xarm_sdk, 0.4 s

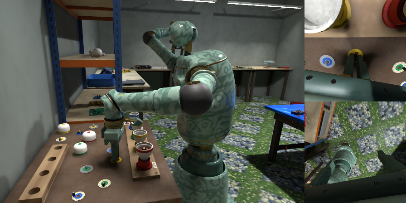R 91 -520 337, 0 1 -100, -68 -73 -1, 110. L 461 385 20, 0 0 -100, 8 100 0, 9. Base. Camera 357 1023 411, -4 -96 -27, -100 4 2
right.set_servo_cartesian([91.3, -520.0, 336.6, -179.5, 0.2, -43.1])
right.set_gripper_position(850)
left.set_servo_cartesian([461.4, 385.1, 20.2, -179.9, -0.2, 175.2])
left.set_gripper_position(71)
base.move(0.0, 0.0, 0.0)

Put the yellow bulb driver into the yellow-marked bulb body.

right.set_servo_cartesian([91.5, -520.0, 336.6, -179.5, 0.2, -43.1])
left.set_servo_cartesian([458.6, 383.4, 53.8, -179.9, -0.2, 181.1])
left.set_gripper_position(63)
base.move(0.0, 0.1, 0.0)
